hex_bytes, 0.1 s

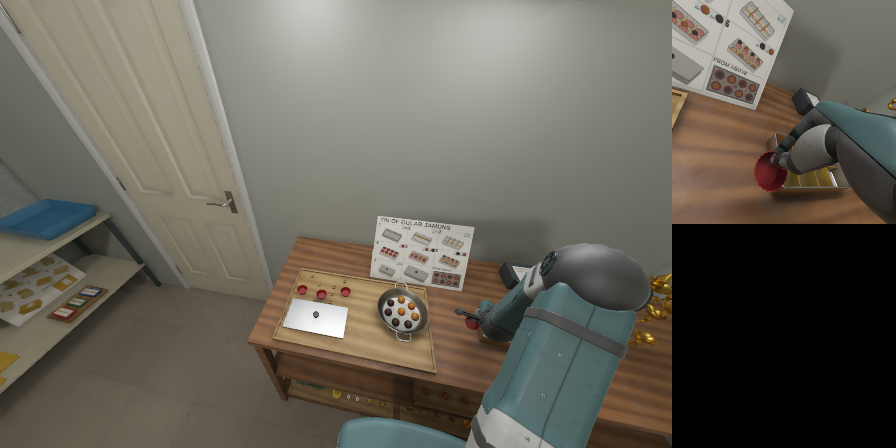R 504 773 420, 3 98 18, 70 -15 70, 0, tips 15 41 125, 16 52 126, 6 44 67. Base. Camera 890, 0 63 78, 100 0 0

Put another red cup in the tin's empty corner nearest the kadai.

73E8BD85C7C37F786DFFF800800800800800800800800800800800800
